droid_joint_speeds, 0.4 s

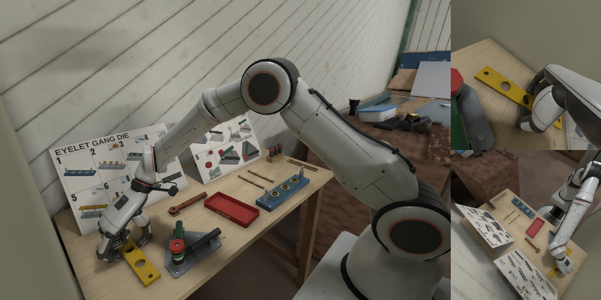R joints -19 44 85 34 57 -120, 625 335 -2, 0 1 -100, 0 100 1, 24, tips 23 34 155, 24 98 156, 9 62 105, -14 57 94, -30 56 85. Torso joints 510. Base. Camera 52 484 546, 66 -64 -39, -71 -71 -2

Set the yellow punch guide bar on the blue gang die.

[0.00, 0.00, 0.00, 0.00, -0.01, 0.00, 0.95, 0.001, 0.024, -0.007, 0.002, -0.017, -0.008, 0.000, 0.000, -0.010, 0.000, -0.002, -0.010, 0.000, 0.000, -0.010, 0.000, 0.000, 0.000, 0.000]
